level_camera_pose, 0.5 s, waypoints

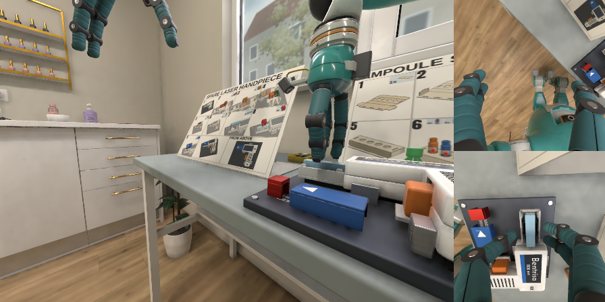R 157 27 244, -1 100 -1, 72 1 70, 41, tips 0 -29 146, 12 29 147, -12 29 147. L -157 -144 257, 0 100 0, 99 0 -14, 126, tips 0 75 145, 12 -74 147, -12 -74 147. Base. Camera 97, 0 12 99, 100 0 0
R539507311499600499572501570041t500500500i500500500m500500500 L461464314500600500599500486126t500500500i500500500m500500500 B500500500

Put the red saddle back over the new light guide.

R522501304500600499553500585041
